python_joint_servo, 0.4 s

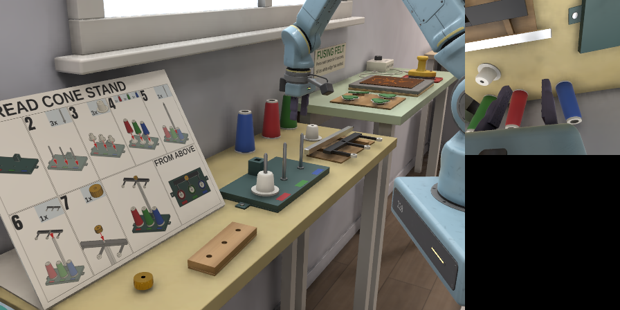R joints 59 38 2 104 -10 41 -35, 343 -432 106, 4 -2 -100, 54 84 1, 52. Torso joints 504. Camera 504 806 420, 0 -95 -32, -100 0 -1
arm.servo_j([1.029, 0.666, 0.040, 1.815, -0.182, 0.723, -0.618])
arm.gripper.move(0.052)
torso.move(0.504)

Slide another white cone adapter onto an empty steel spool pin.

arm.servo_j([1.155, 0.794, 0.025, 1.571, -0.249, 0.891, -0.792])
